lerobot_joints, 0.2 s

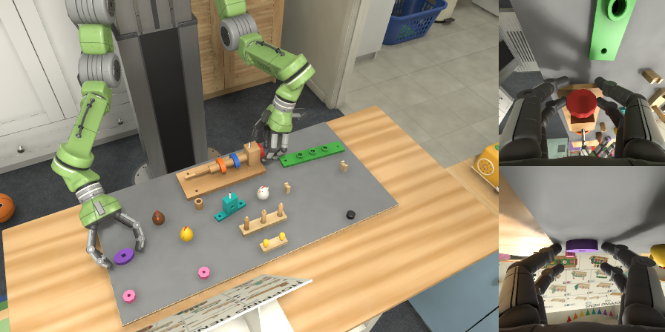R joints 25 -8 20 76 57 -55 -130, 603 -309 36, 81 16 -56, -19 98 0, 59, tips 18 -38 146, 18 37 146, -18 38 147, -18 -38 146. L joints 4 -17 42 80 65 -128 -136, 451 143 52, 5 -32 -95, 100 -3 7, 36, tips 18 26 147, 18 -26 146, -18 -30 147, -18 30 147. Torso joints 758. Base. Camera 1131 -249 869, -59 30 -75, 43 90 2
{"right_j1.pos": 25.4, "right_j2.pos": -8.2, "right_j3.pos": 20.3, "right_j4.pos": 76.5, "right_j5.pos": 56.7, "right_j6.pos": -54.7, "right_j7.pos": -129.5, "right_grip.pos": 47, "right_thumb_x.pos": 18.3, "right_thumb_y.pos": -37.6, "right_thumb_z.pos": 146.2, "right_index_x.pos": 18.4, "right_index_y.pos": 37.2, "right_index_z.pos": 146.2, "right_middle_x.pos": -18.4, "right_middle_y.pos": 38.1, "right_middle_z.pos": 146.7, "right_ring_x.pos": -18.4, "right_ring_y.pos": -38.1, "right_ring_z.pos": 146.3, "left_j1.pos": 4.3, "left_j2.pos": -17.4, "left_j3.pos": 42.0, "left_j4.pos": 80.4, "left_j5.pos": 65.4, "left_j6.pos": -128.3, "left_j7.pos": -136.1, "left_grip.pos": 29, "left_thumb_x.pos": 18.4, "left_thumb_y.pos": 26.1, "left_thumb_z.pos": 146.6, "left_index_x.pos": 18.4, "left_index_y.pos": -26.1, "left_index_z.pos": 146.4, "left_middle_x.pos": -18.4, "left_middle_y.pos": -30.4, "left_middle_z.pos": 146.9, "left_ring_x.pos": -18.4, "left_ring_y.pos": 30.4, "left_ring_z.pos": 147.0, "t1.pos": 758.0, "forward.pos": 0.0, "left.pos": 0.0, "turn_left.pos": 0.0}

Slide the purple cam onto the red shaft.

{"right_j1.pos": 25.4, "right_j2.pos": -8.3, "right_j3.pos": 20.3, "right_j4.pos": 76.5, "right_j5.pos": 56.7, "right_j6.pos": -54.7, "right_j7.pos": -129.6, "right_grip.pos": 47, "right_thumb_x.pos": 18.3, "right_thumb_y.pos": -36.7, "right_thumb_z.pos": 146.2, "right_index_x.pos": 18.4, "right_index_y.pos": 37.6, "right_index_z.pos": 146.2, "right_middle_x.pos": -18.4, "right_middle_y.pos": 36.6, "right_middle_z.pos": 146.7, "right_ring_x.pos": -18.4, "right_ring_y.pos": -36.7, "right_ring_z.pos": 146.3, "left_j1.pos": 4.2, "left_j2.pos": -17.4, "left_j3.pos": 42.0, "left_j4.pos": 80.4, "left_j5.pos": 65.4, "left_j6.pos": -128.3, "left_j7.pos": -136.1, "left_grip.pos": 29, "left_thumb_x.pos": 18.4, "left_thumb_y.pos": 26.3, "left_thumb_z.pos": 146.7, "left_index_x.pos": 18.4, "left_index_y.pos": -26.4, "left_index_z.pos": 146.8, "left_middle_x.pos": -18.4, "left_middle_y.pos": 9.6, "left_middle_z.pos": 130.0, "left_ring_x.pos": -18.4, "left_ring_y.pos": -9.6, "left_ring_z.pos": 130.1, "t1.pos": 758.0, "forward.pos": 0.0, "left.pos": 0.0, "turn_left.pos": 0.0}
